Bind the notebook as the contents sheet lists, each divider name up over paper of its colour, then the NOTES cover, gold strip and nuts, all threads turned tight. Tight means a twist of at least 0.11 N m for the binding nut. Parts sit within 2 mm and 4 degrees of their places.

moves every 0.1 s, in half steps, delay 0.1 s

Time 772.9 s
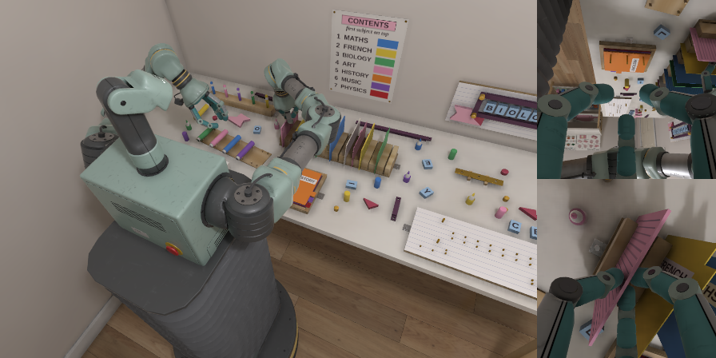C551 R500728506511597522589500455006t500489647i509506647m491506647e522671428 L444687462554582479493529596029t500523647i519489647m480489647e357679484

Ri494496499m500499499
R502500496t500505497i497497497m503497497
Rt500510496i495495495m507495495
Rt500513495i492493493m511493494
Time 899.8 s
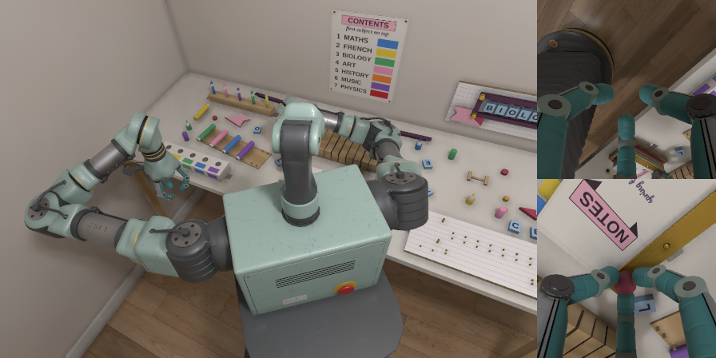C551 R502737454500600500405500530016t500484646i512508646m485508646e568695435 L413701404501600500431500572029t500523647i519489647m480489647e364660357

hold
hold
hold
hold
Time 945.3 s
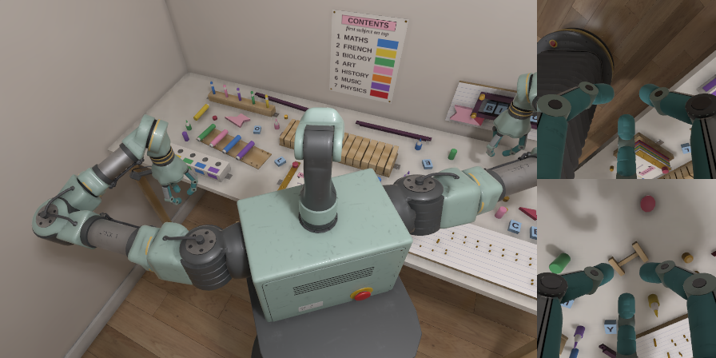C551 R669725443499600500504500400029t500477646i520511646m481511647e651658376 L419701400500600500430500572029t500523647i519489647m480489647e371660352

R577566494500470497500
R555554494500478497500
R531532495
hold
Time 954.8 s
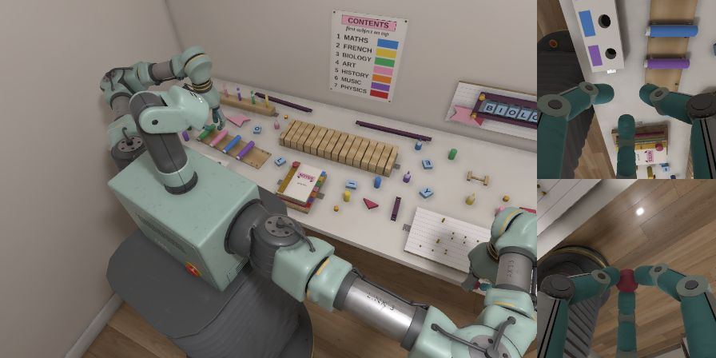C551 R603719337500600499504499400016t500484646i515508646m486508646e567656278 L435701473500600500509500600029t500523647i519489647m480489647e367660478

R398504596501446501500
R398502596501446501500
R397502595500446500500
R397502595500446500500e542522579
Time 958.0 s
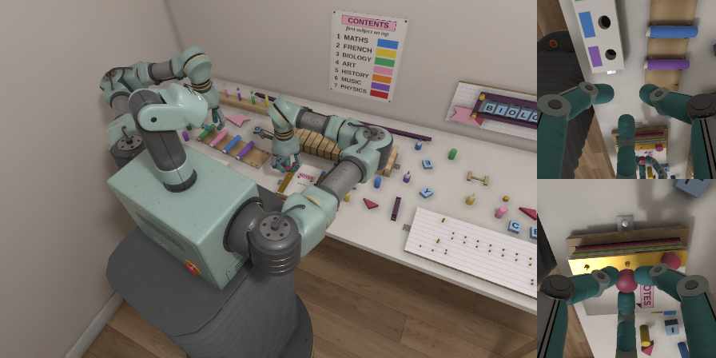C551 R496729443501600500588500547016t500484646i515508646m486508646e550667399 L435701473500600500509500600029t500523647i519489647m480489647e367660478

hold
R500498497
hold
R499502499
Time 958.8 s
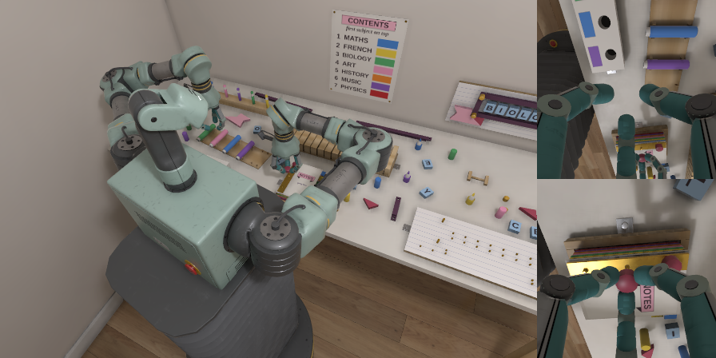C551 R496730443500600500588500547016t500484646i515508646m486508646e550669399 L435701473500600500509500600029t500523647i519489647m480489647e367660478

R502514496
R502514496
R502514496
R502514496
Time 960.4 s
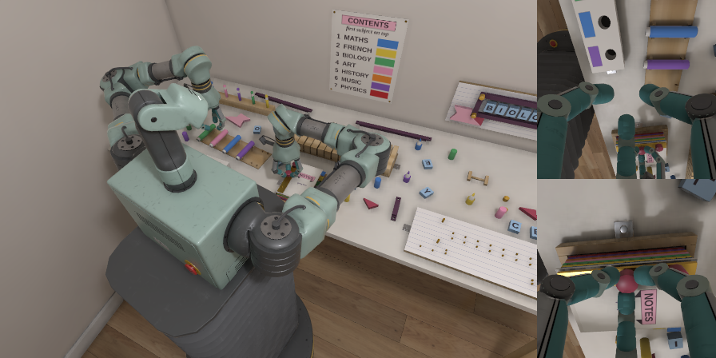C551 R496736443500600500588500547016t500484646i515508646m486508646e550672399 L435701473500600500509500600029t500523647i519489647m480489647e367660478

R502494496
R502492496
R503492494
R503494494
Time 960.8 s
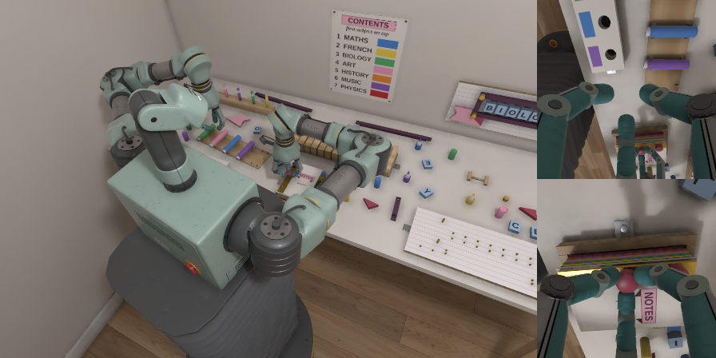C551 R496735443500600500588500547016t500484646i515508646m486508646e550672398 L435701473500600500509500600029t500523647i519489647m480489647e367660478

R503498494
R503504494
R502508496
R502510496
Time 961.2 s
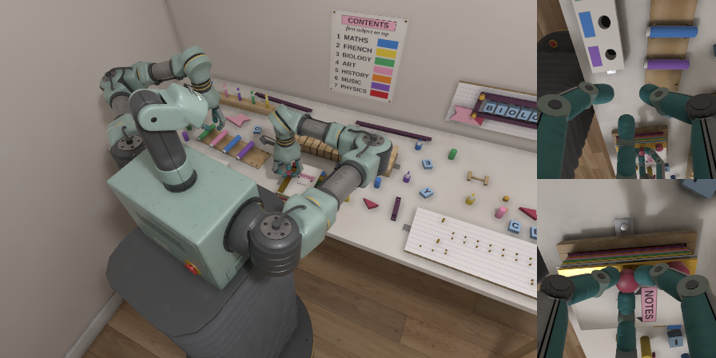C551 R496736443500600500588500547016t500484646i515508646m486508646e550672398 L435701473500600500509500600029t500523647i519489647m480489647e367660478

R500510497
R500508497
R500506497i488493493m511493494
R500496497t500510495i486493492m513492493
hold
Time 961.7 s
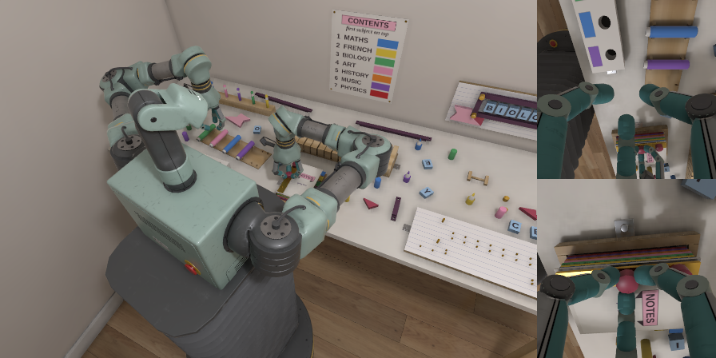C551 R496737443500600500588500547016t500484646i515508646m486508646e550673398 L435701473500600500509500600029t500523647i519489647m480489647e367660478

R502496496i487493493
hold
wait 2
R500498497500506500500t500508497i489494495m511494495
R500498497500520500500
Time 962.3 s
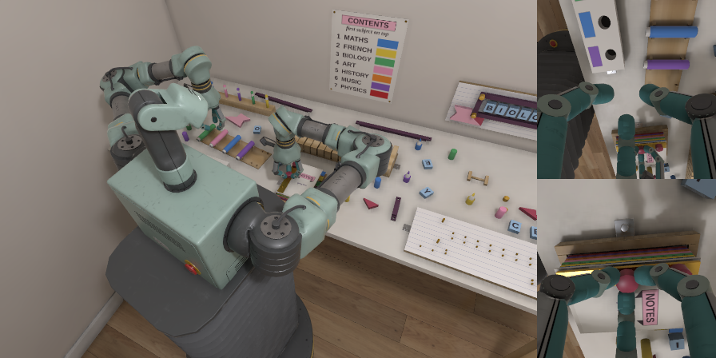C551 R496737443500600500589500546016t500484646i515508646m486508646e550672398 L435701473500600500509500600029t500523647i519489647m480489647e367660478

R500500497500544500500
R500500497501574499500i488494494
R500500497501600499500
R500500497501614499500t500510495i486494493m511492493
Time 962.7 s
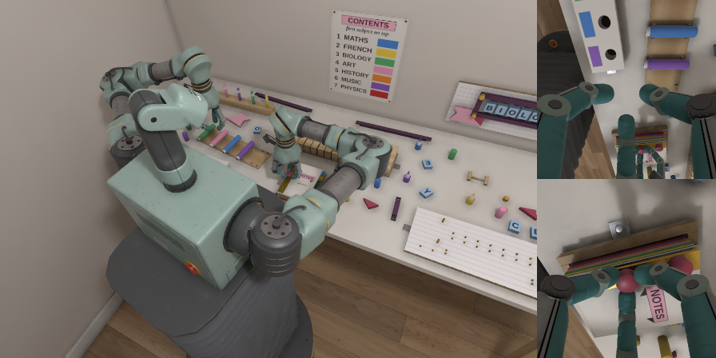C551 R496737443500600500599500517016t500484646i516508646m487508647e550675398 L435701473500600500509500600029t500523647i519489647m480489647e367660478

R499500499501622499500t500511495i484493492m513491493
R501500499500624500500t500512494i483492491m514490492
R501500499500626500500
R501500499500626500500m515491491
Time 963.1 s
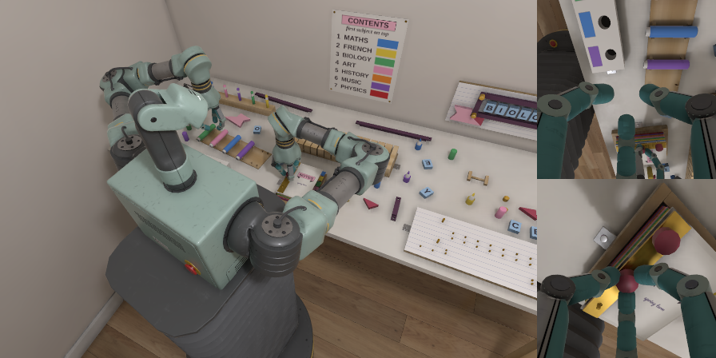C551 R496737443500600500589500455016t500484646i515508646m486508646e549680397 L435701473500600500509500600029t500523647i519489647m480489647e367660478

R501500499501626499500
R501500499501626499500
R501500499501626499500
R501500499501626499500
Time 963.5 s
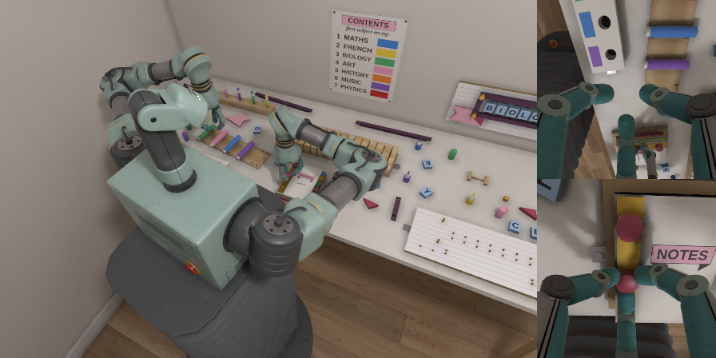C551 R496737443500600500543500410016t500484646i515508646m486508646e548685396 L435701473500600500509500600029t500523647i519489647m480489647e367660478

R501500499501626499500
R501500499501626499500
R501500499500624500500
R503500497500624500500
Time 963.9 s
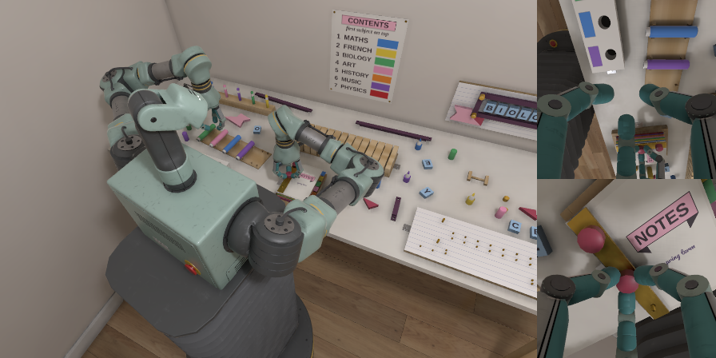C551 R496737443501600500478500402016t500485646i515508646m487508646e546690395 L435701473500600500509500600029t500523647i519489647m480489647e367660478

R503500497500626500500
R503500497501626499500
R503500497501626499500
R503500497501626499500
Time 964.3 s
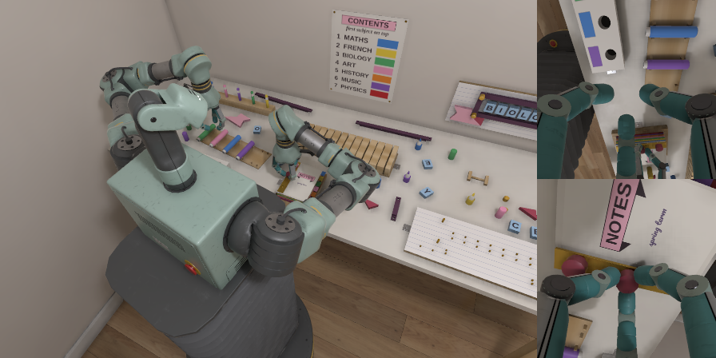C551 R496737443500600500423500436016t500485646i515508646m486508646e544695394 L435701473500600500509500600029t500523647i519489647m480489647e367660478

R503500497501626499500
R502500496501626499500
R502500496500626500500
R502498496500624500500
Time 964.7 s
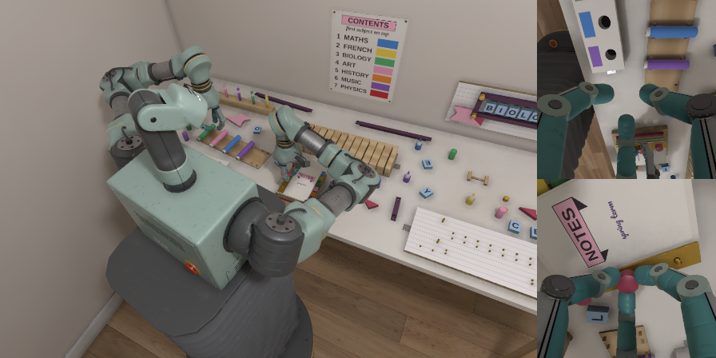C551 R497737443501600500400501497016t500485646i515508646m486508646e544695394 L435701473500600500509500600029t500523647i519489647m480489647e367660478

R502498496500624500500
R502500496501626499500
R502500496501620499500
R502500496501590499500
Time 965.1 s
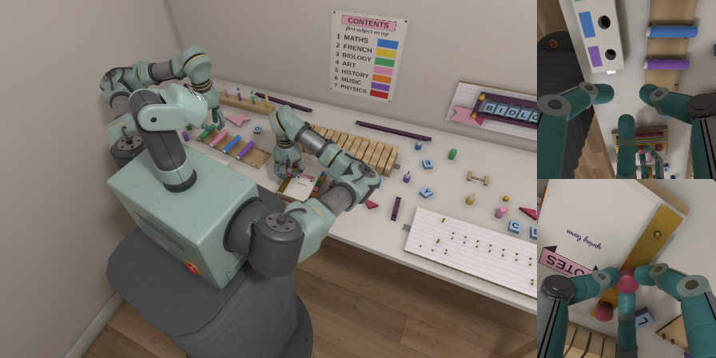C551 R497737443501600500419501558016t500485646i515508646m486508646e544695394 L435701473500600500509500600029t500523647i519489647m480489647e367660478

hold
hold
hold
Ri483493491m515490491
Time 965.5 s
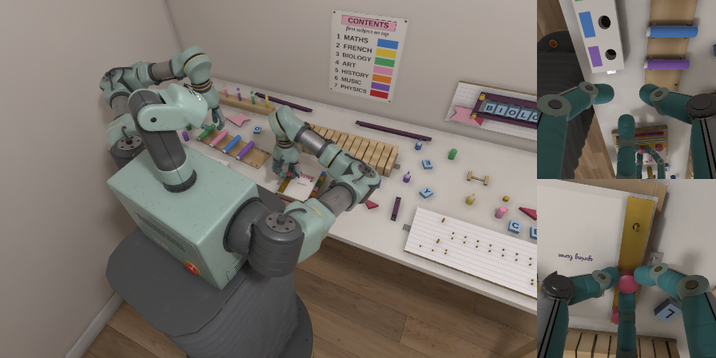C551 R497737443501600500434501575016t500485646i515508646m486508646e544695394 L435701473500600500509500600029t500523647i519489647m480489647e367660478

hold
Rt500509496i487494494m511492494
R500496497499494501500t500503499i496498498m504497498e503490503
R499492499500480503500t500499500i501500500m500501500e508478506
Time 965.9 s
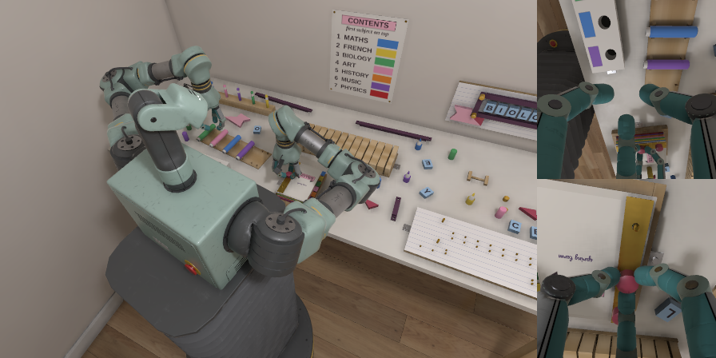C551 R497737443501600500434501575017t500484646i515509646m486508647e544695394 L435701473500600500509500600029t500523647i519489647m480489647e367660478

R499490499500442503500t500498500i502501500m499501500e519446512
R499492499501402501500t500497500i503501500m498502500e529414516
R499492499501370501500t500497500i503501500m497502500e529400519
R500496497500356500500i502501500
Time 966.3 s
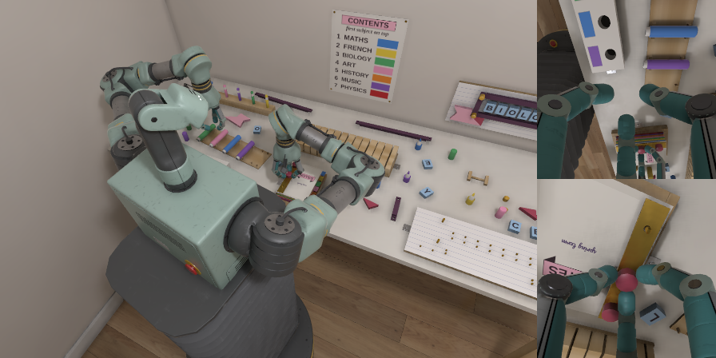C551 R496736443500600500410500544023t500481646i518510646m484510647e548684396 L435701473500600500509500600029t500523647i519489647m480489647e367660478

R500498497499350501500t500498500m497501500
R500498497499348501500t500498500
R500496497499346501500
R502496496500346503500i501501500
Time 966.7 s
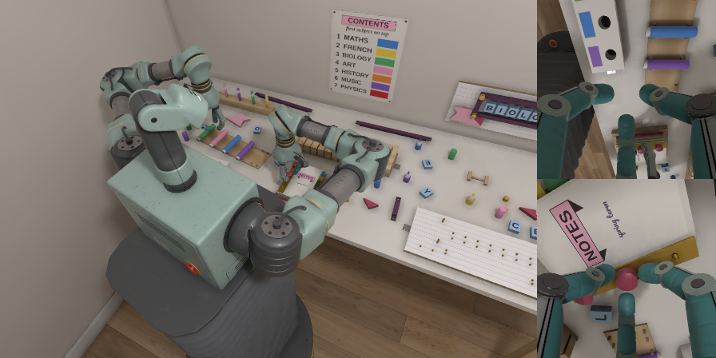C551 R496736443500600500406500466027t500478646i519511646m481511647e550674398 L435701473500600500509500600029t500523647i519489647m480489647e367660478

R500496497500346503500t500499500
R500496497501346501500
R500498497501346501500
R500498497500344500500
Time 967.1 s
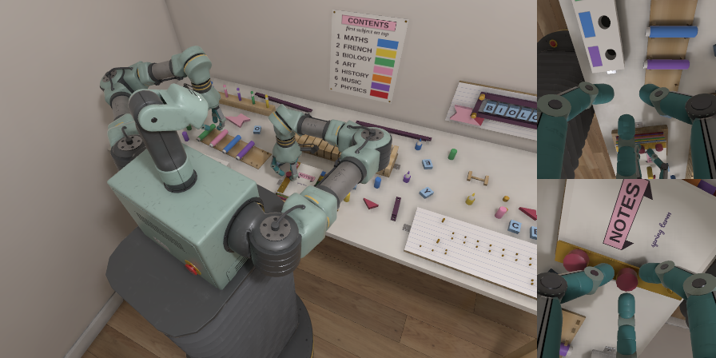C551 R496736443500600500459500409029t500478646i520511646m481511647e550666399 L435701473500600500509500600029t500523647i519489647m480489647e367660478

R500498497500344500500
R501496499500344500500
R503496497500346500500
R502498496499346501500e493470507
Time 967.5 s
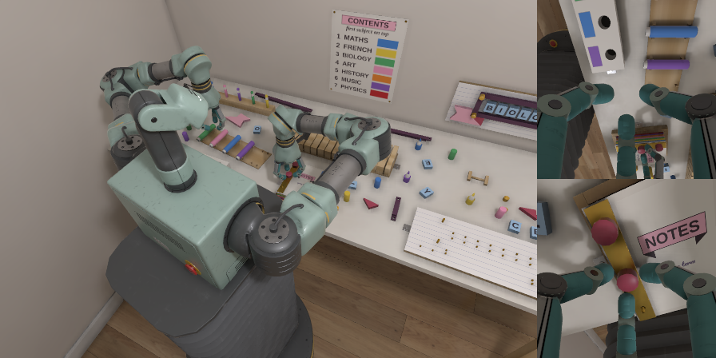C551 R496736443500600500539500408029t500477646i520511646m481511647e549659401 L435701473500600500509500600029t500523647i519489647m480489647e367660478

R502498496499346501500e497482503
R500498497500346503500
R500498497501344501500
R500496497501344501500
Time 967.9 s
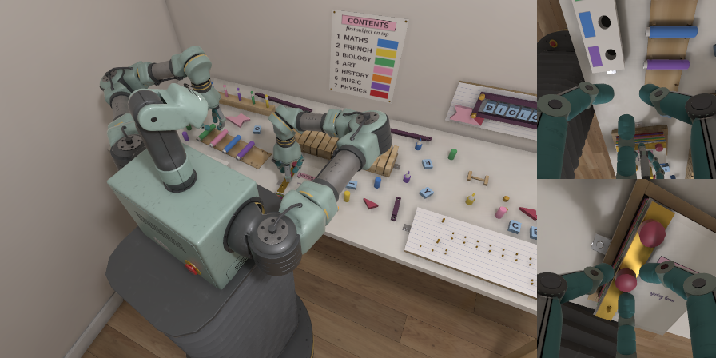C551 R496736443500600500594500465029t500477646i520511646m481511647e549655401 L435701473500600500509500600029t500523647i519489647m480489647e367660478

R500496497500344500500
R500496497500346500500
R500498497500346500500
R501498499500350500500
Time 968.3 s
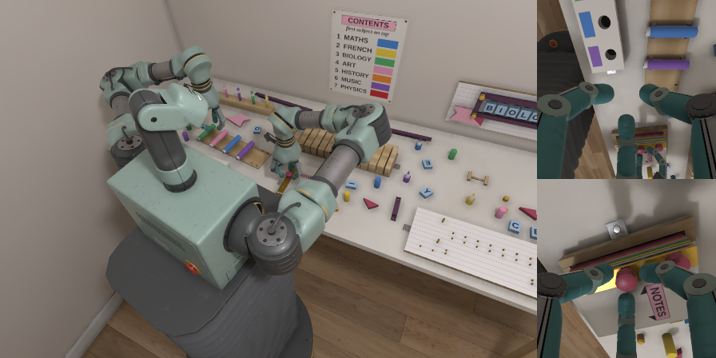C551 R496736443500600500590500544029t500477646i520511646m481511647e547650402 L435701473500600500509500600029t500523647i519489647m480489647e367660478

R500500497499374501500
R500502497499406501500
R500502497500444500500
R500500497500470500500
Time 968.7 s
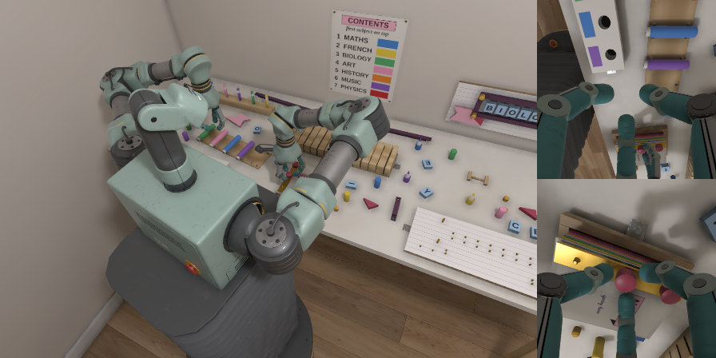C551 R496736443500600500552500586029t500477646i520511646m481511647e545647403 L435701473500600500509500600029t500523647i519489647m480489647e367660478

hold
hold
hold
hold
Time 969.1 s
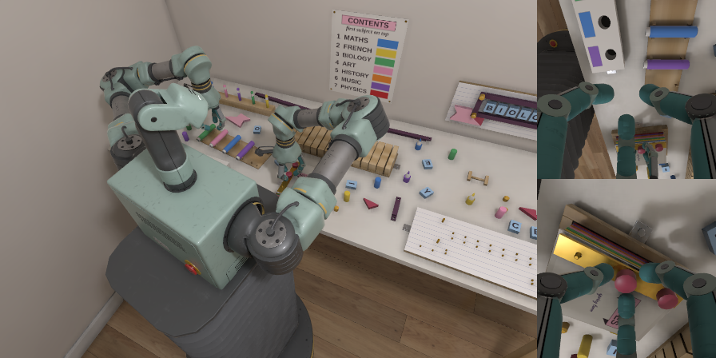C551 R496737443500600499547500588029t500477646i520511646m481511647e545647403 L435701473500600500509500600029t500523647i519489647m480489647e367660478

hold
hold
R503498494
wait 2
R503498494
R502498496
hold
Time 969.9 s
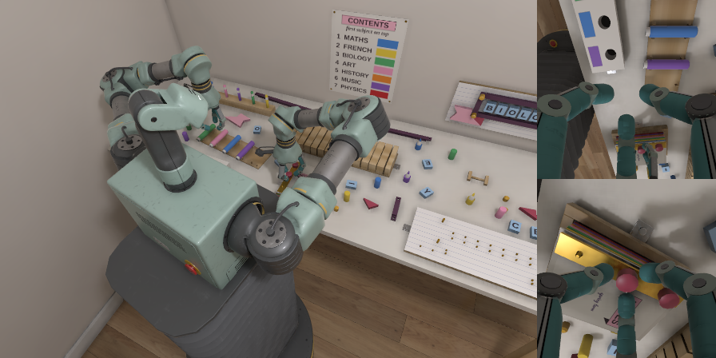C551 R497737443500600499547500588029t500477646i520511646m481511647e546647403 L435701473500600500509500600029t500523647i519489647m480489647e367660478

hold
Rt500503500i498499500m503498499
Rt500504500i496498500m505497499
Rt500504500m505497500
Rt500504500i496498500
Rt500504500i501500500m504498500
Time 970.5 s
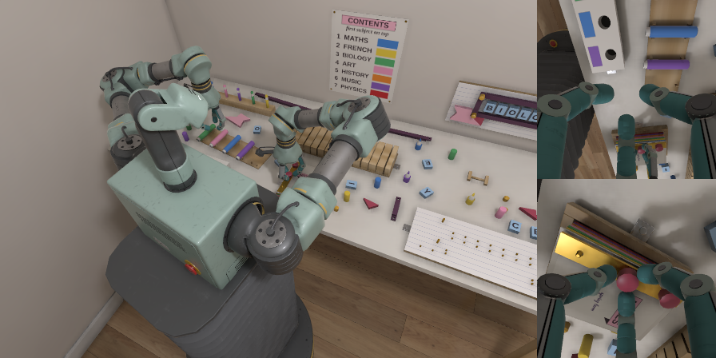C551 R497737443500600500547500588021t500482646i517510647m485509646e546647403 L435701473500600500509500600029t500523647i519489647m480489647e367660478

Rt500502500i501500500m504498500
Ri497498499m502499499
Rt500504498i493496498m505497497
R500498497501502501500t500503498i494497498
R500498497501514501500t500504498i495497498
R500498500501532501500
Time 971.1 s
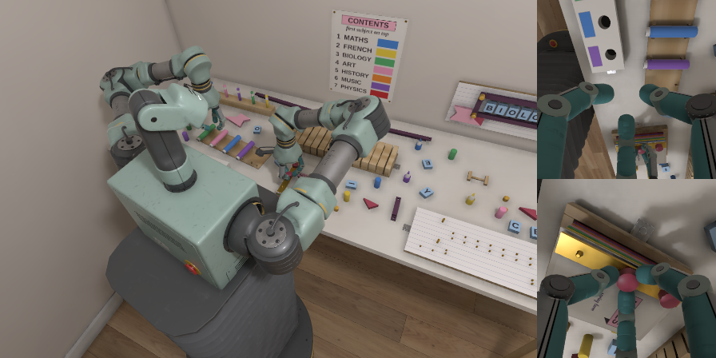C551 R497737443500600500547500588018t500483646i516509647m486508646e546647403 L435701473500600500509500600029t500523647i519489647m480489647e367660478

R499498499500568500500
R499498499500604500500
R499498499500630500500
R500498500501644499500
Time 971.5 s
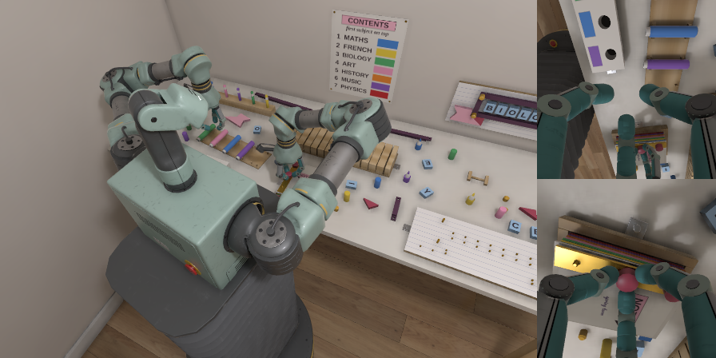C551 R497737443500600500575501566018t500483646i516509647m487508646e547649402 L435701473500600500509500600029t500523647i519489647m480489647e367660478

R501498499501652499500
R501498499501654499500m505496497e513542493
R501498499500656500500i495498498
R501498499500654500500t500505498i494498497m505496497
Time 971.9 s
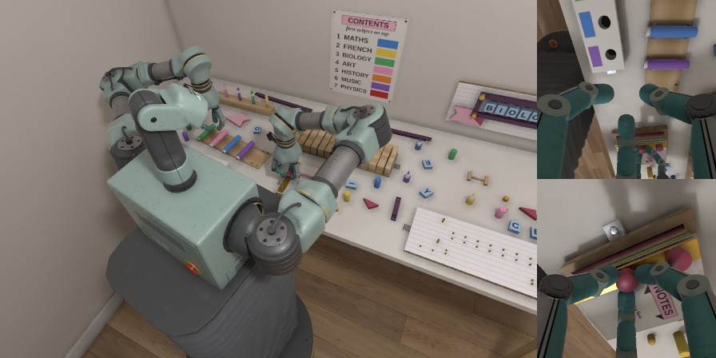C551 R496737443500600500600500494018t500483646i516509647m487507646e549655401 L435701473500600500509500600029t500523647i519489647m480489647e367659478

R501498499500654500500t500506497i493497497m506496497
R501498499500654500500
R503498497501656499500
R503498497501656499500
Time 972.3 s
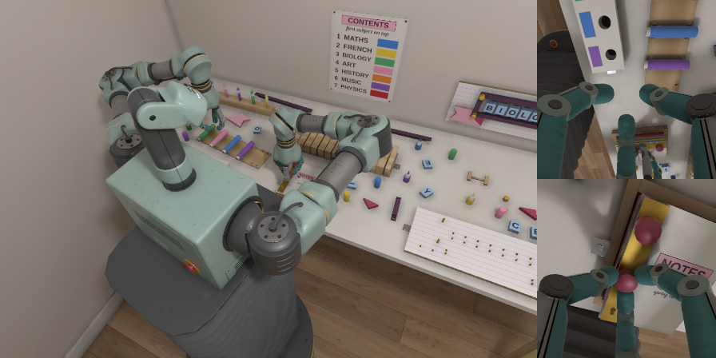C551 R496737443499600500565500424017t500483646i515509646m486507646e550661400 L435701473500600500509500600029t500523647i519489647m480489647e367659478

R503498497499656499500
R503498497500654500500
R503498497500654500500
R502496496500654500500i495496498m508496496
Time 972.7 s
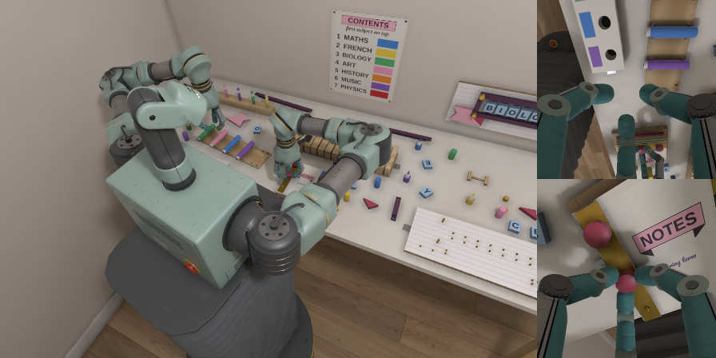C551 R496737443499600500489500401017t500483646i515509646m485507646e551667399 L435701473500600500509500600029t500523647i519489647m480489647e367659478

R502496496499654499500
R503498494499656499500
R502498496499656499500
R502498496500656500500
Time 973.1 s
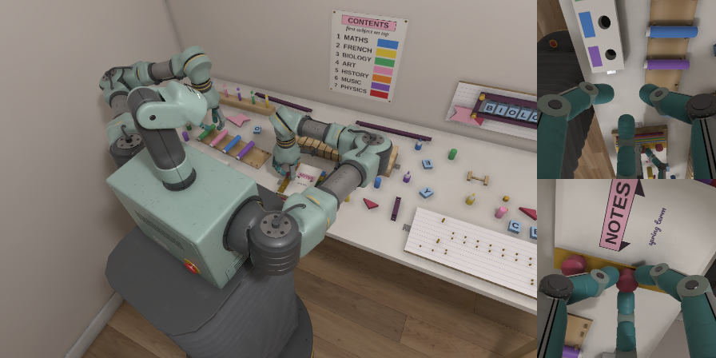C551 R496737443500600500420500440017t500483646i515509647m486508646e550674397 L435701473500600500509500600029t500523647i519489647m480489647e367659478

R502498496500654500500e490558493
R502498496500654500500e492548494
R500498494499654499500
R500496494499654499500
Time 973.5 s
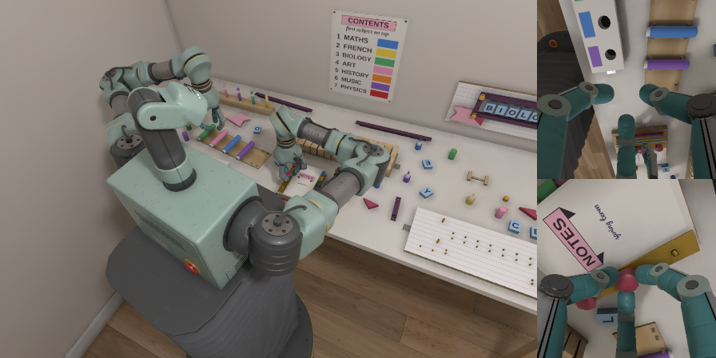C551 R497737443499600500401499516017t500484646i516509647m486508646e549682396 L435701473500600500509500600029t500523647i519489647m480489647e367660478

R500496494500654500500i494496497m507494496
R499496496500650500500
R499498496500614500500
R499498496500570500500
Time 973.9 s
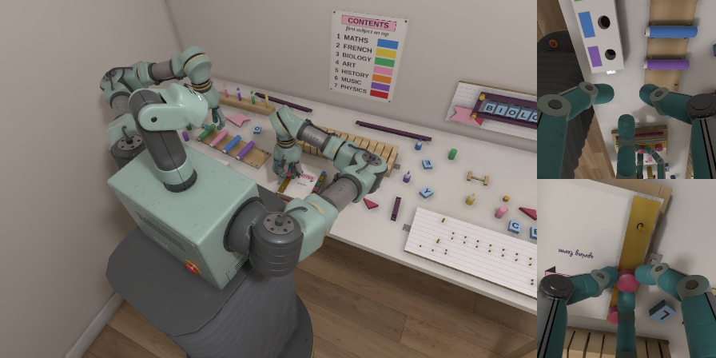C551 R497737443500600500443500582017t500484646i516509647m486507646e547688395 L435701473500600500509500600029t500523647i519489647m480489647e367660478

Rt499504499i495497498m506495497
Rt499505498i494497497m507495496
Rt500504499i497498498m505496498
hold
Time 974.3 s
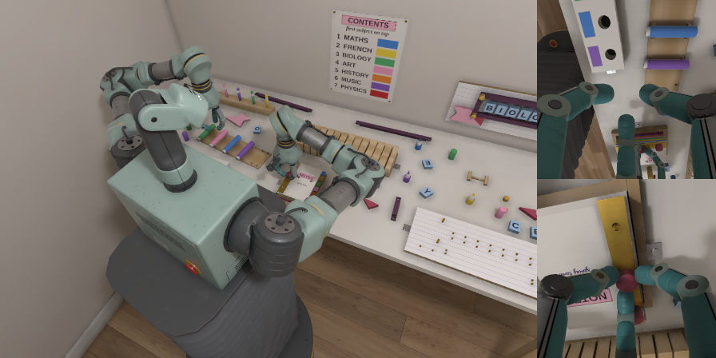C551 R497737443500600500462500592017t500483646i515509647m486507646e547689395 L435701473500600500509500600029t500523647i519489647m480489647e367660478

Rt500503499m504497498
R500494497500494500500t500501499i499499499m502499499
R500494497500484500500t500499500i500500501m500500499
R500494497500448500500t500498500i501501500m498501500
R500494497500406500500t500497500i503501500m497501500
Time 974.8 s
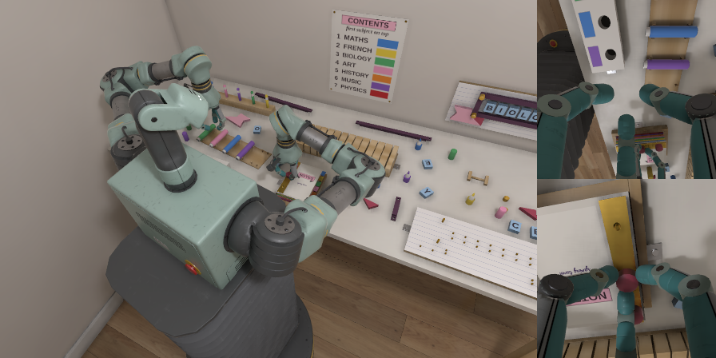C551 R497737443500600500455500589020t500482646i517510647m484508647e547688395 L435701473500600500509500600029t500523647i519489647m480489647e367660478

R500494497500372500500t500496500i503502500m498502500
R500496497500354500500t500497500
R500498497501348501500i501501500m498502500
R503498497501346501500
